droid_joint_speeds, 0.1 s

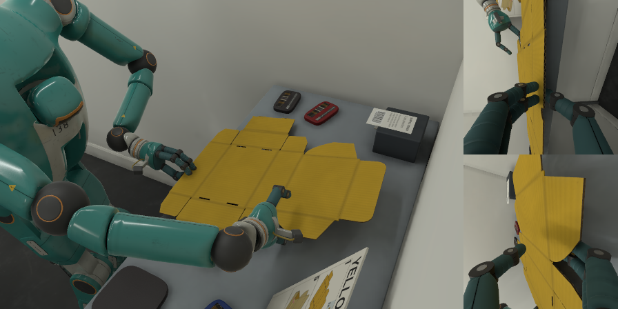R joints 69 29 -32 29 111 -64 84, 688 -121 80, 30 82 -49, 1 -51 -86, 47, tips 0 -32 145, 12 32 147, -12 32 147. L joints 36 37 -82 114 -54 -71 97, 411 40 5, 94 -28 -17, -17 5 -98, 3, tips 0 11 145, 12 -11 146, -12 -9 146. Torso joints 474. Base. Camera 741 -689 759, -20 72 -67, 98 20 -8

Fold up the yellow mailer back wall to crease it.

[-0.02, 0.02, -0.01, 0.06, -0.01, 0.02, 0.03, 0.63, 0.000, 0.000, 0.000, 0.000, 0.000, 0.000, 0.000, 0.000, 0.000, -0.18, 0.11, -0.10, 0.22, -0.19, -0.08, -0.09, 0.88, 0.000, 0.036, -0.001, 0.000, -0.021, 0.000, 0.000, -0.044, 0.000, 0.000, 0.000, 0.000, 0.00]
